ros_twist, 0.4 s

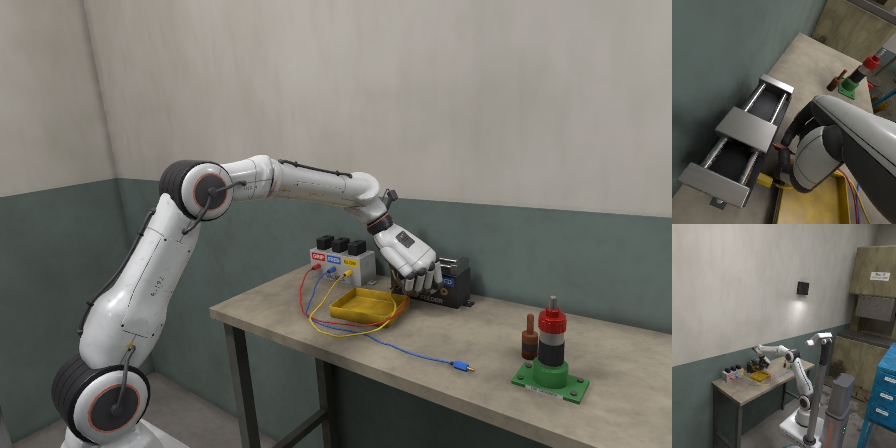R 747 -198 894, 26 14 -96, -6 -99 -16, 0, tips 22 52 154, 26 79 157, 9 64 89, -15 61 80, -32 59 73. Base. Camera -213 -705 1355, 77 59 -24, 59 -80 -8

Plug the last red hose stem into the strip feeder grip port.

twist: {linear: {x: 0.015, y: -0.002, z: -0.004}, angular: {x: 0.00, y: 0.00, z: 0.00}}
gripper: {position: 0.000}
thumb: {thumb_x: 0.004, thumb_y: 0.011, thumb_z: -0.008}
index: {index_x: 0.004, index_y: -0.008, index_z: -0.009}
middle: {middle_x: 0.000, middle_y: 0.000, middle_z: 0.000}
ring: {ring_x: 0.000, ring_y: 0.000, ring_z: 0.000}
little: {little_x: 0.000, little_y: 0.000, little_z: 0.000}
cmd_vel: {linear: {x: 0.000, y: 0.000}, angular: {z: 0.000}}
